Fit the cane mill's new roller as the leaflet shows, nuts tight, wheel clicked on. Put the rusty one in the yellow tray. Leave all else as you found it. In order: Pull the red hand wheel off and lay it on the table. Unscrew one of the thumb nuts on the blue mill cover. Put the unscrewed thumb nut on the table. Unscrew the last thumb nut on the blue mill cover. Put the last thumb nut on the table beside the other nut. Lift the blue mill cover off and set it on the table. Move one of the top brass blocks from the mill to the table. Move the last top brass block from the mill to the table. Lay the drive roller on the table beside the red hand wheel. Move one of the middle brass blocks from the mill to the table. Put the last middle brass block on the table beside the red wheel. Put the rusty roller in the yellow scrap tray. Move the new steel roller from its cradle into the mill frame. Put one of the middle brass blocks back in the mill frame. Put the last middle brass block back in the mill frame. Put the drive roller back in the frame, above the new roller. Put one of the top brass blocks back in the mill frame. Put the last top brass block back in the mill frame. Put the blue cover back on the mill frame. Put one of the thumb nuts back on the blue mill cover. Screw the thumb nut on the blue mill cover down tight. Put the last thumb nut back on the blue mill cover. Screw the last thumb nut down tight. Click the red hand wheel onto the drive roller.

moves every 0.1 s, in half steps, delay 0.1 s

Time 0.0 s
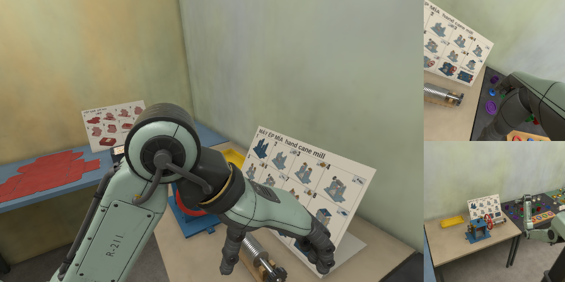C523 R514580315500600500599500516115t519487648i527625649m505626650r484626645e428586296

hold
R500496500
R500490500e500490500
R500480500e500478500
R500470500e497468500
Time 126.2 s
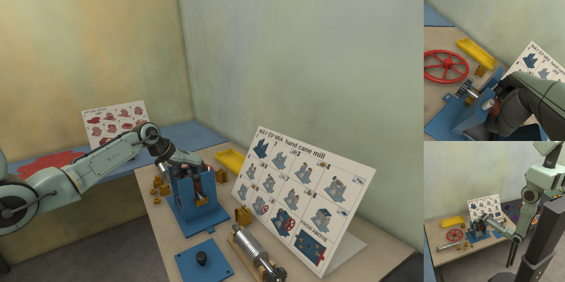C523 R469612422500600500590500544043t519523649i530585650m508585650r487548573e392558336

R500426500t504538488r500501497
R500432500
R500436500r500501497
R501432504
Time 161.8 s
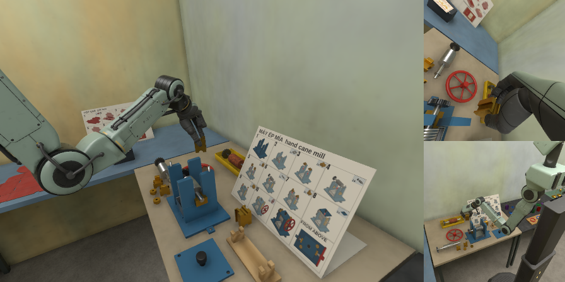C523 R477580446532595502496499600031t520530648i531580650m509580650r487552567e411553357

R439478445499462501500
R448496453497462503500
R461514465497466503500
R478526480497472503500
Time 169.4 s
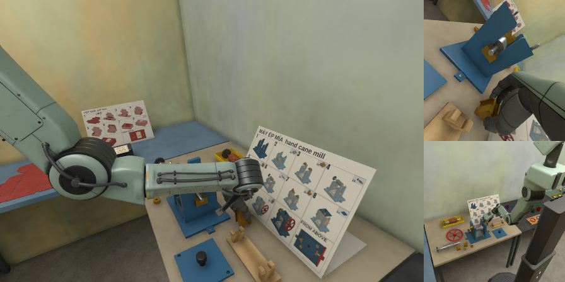C523 R512629397528595513458500591041t520525648i531584650m509585650r487549579e433548345

Rt500504500i500494500m500495500
Rt500499500i500499499m500495500
Rt500504499i500496499m500498499
Rt501514497i499491497m499494497r500500498
Rt502524494i498487497m499491496r500500496
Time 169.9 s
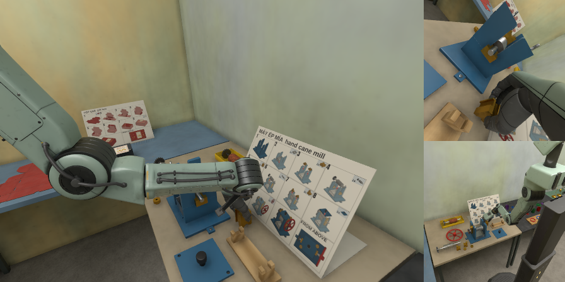C523 R512628397528595513458500591035t519526649i531579650m509580650r487549579e433548345

R501486499t502526493i498486496m499489496
R500462500r500500496
R500434500i498485496m500489496r500500497
R496408501r500500497
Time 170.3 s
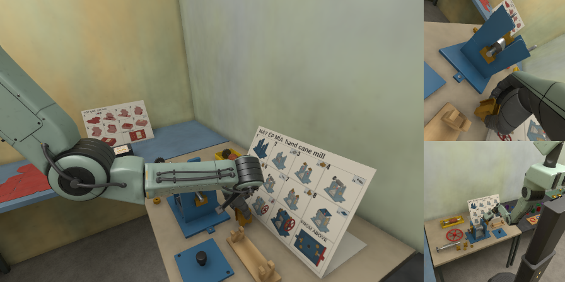C523 R512625397528595513458500591032t519528648i531579650m508579650r487549575e432549344

R493396501500498500500r500501497
R490394501
R484396504m499489496r500501497
R477398505
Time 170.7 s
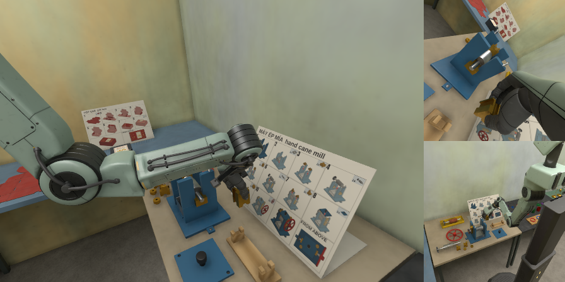C523 R511604397528595514457500590032t519528648i531578650m509579649r487549571e429550344

R462410509r500501497
R439428515
R419442520
R409452521
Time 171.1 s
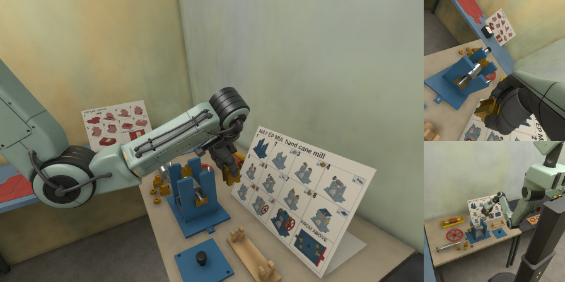C523 R502585399528595514457500590031t519528648i531578650m509579650r487551568e423552344

R408462520
R408474520499498501500
R428496517
R457524511
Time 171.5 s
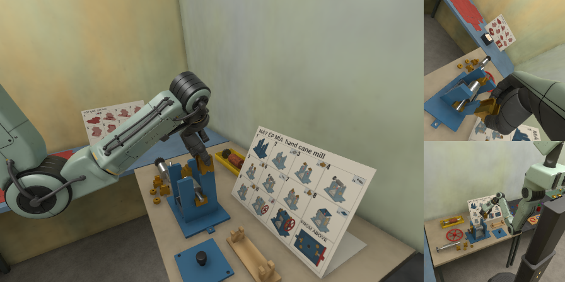C523 R482577403529595513457501590031t519528648i531578650m509579650r487551568e410555342

R482530504
hold
R501500499
hold
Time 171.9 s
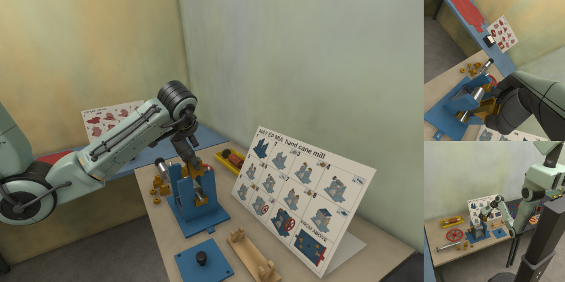C523 R476582405528595513456501590031t519528648i531578650m509579650r487551568e404556340

hold
hold
hold
R499496501
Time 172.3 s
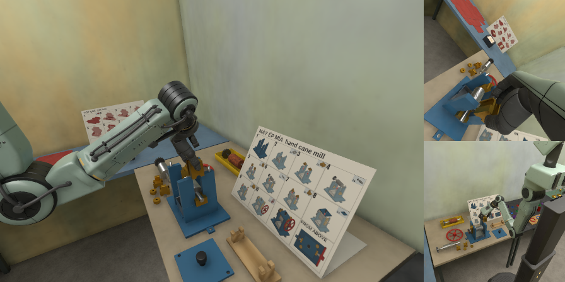C523 R476582405528595513456500590031t519528648i531578650m509579650r487551568e405556340

hold
R499494499
hold
hold
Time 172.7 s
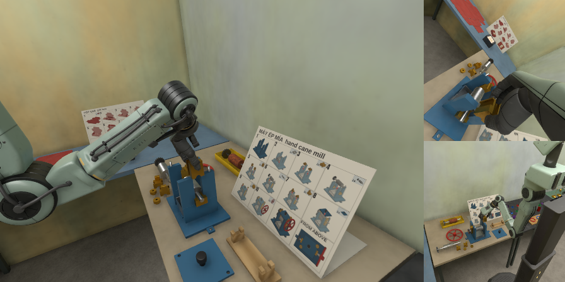C523 R476582405528595513456500590031t519528648i531578650m509579650r487551568e405556340

R500500500501500501500
R500502500503500503500
R500508500
R500514500
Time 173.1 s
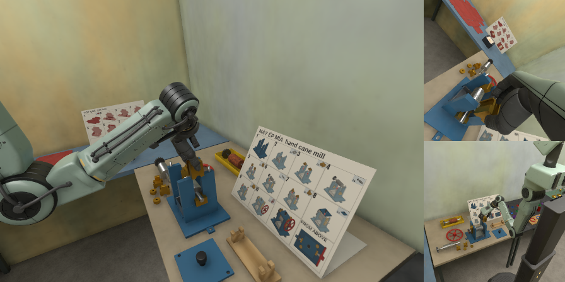C523 R477583405527595514456499590031t519528648i531578650m509579650r487551568e405556340

R499520501
R497526500
R499538499
R499550499
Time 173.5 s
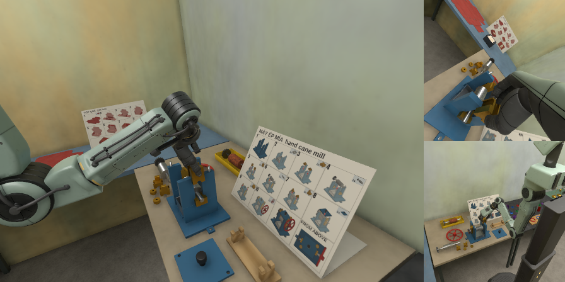C523 R476589405526595514456499590031t519528648i531578650m509579650r487551568e403557340

R500554500
R500552500
R499540499
R499528499
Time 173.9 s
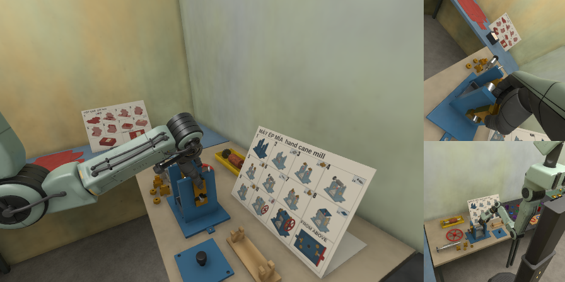C523 R477601405526595514456499590031t520528648i531578650m509579650r487551568e401557339

R499512499
hold
hold
R500502500501502501500t501519496i499489497m499492497r500501500
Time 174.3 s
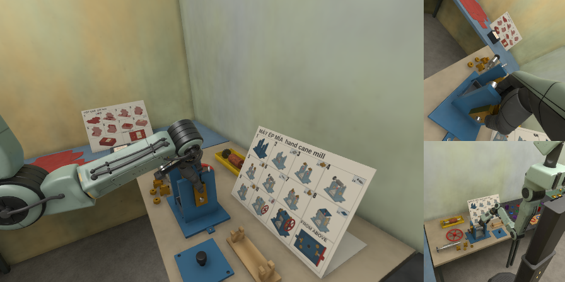C523 R476604405527595514456499590031t519528648i531578650m508579650r487551568e400557339

Rt500507499i500496499m500497499
Rt500499500i500501500m500501500r500499500
Rr500499500
Rt501499500i499501500m500501500
Ri500501500
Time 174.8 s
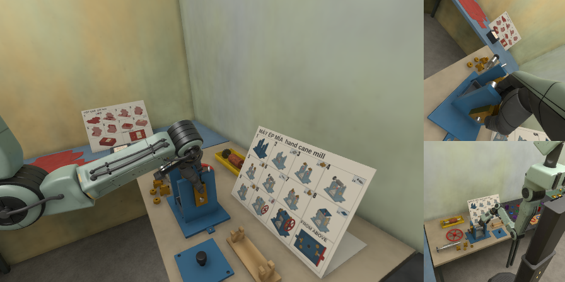C523 R476604405526595515457498590035t519526648i531580651m508580650r487550568e400557338

Rt500498500i500503500m500503500
R500496500t500494500i500508500m500508500r500499503
R500474500t500491500i500512499m500511500r500499506
R499448501t500490500i500512499m500512500r500498508
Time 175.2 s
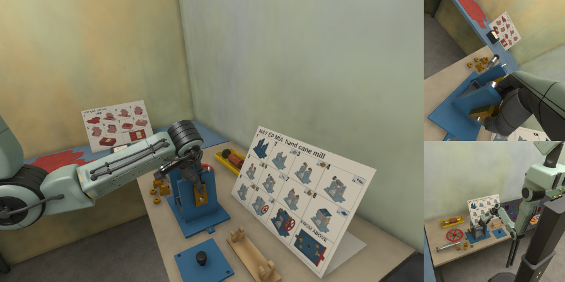C523 R476603405526595515457498590045t519522648i531585651m509586650r487550569e400557338

R494430506500512503500t500491500i500510500m500510500r500499507
R489422511501526504500t500496500i500506500r500500506
R474432522501532507500t500499500
R461450535503534509500t500502500r500500502
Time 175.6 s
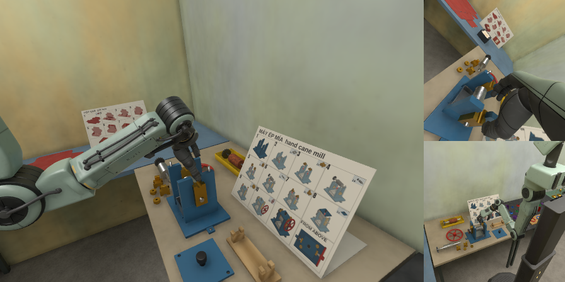C523 R475587407526596512469497595065t519513648i531597650m509597650r487549578e400557338

R450472546503536509500
R440488553504536507500
R436502557503534506500
R433512557503532506500
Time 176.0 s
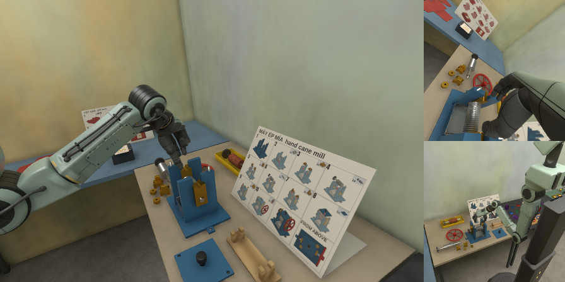C523 R463582417522597507496494600064t519515648i531598650m509598650r487548580e392557335

R434520558503530506500
R437524561504528507500
R440526564504528507500
R444528568503528506500
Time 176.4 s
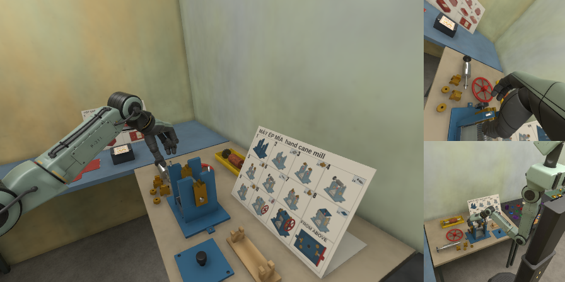C523 R448587430519598503520494598064t519515649i531598650m509598650r487548580e389557331

R447528574504530504500
R448530581504532507500
R451532590504534507500
R459530596504534507500
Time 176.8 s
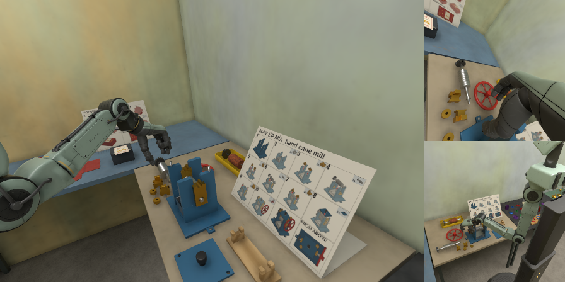C523 R437593447515599500543494590064t519515649i531598650m509598650r487548580e392557336

R466530597504534507500
R473532599503534509500
R479532599503532509500
R483534589504532507500
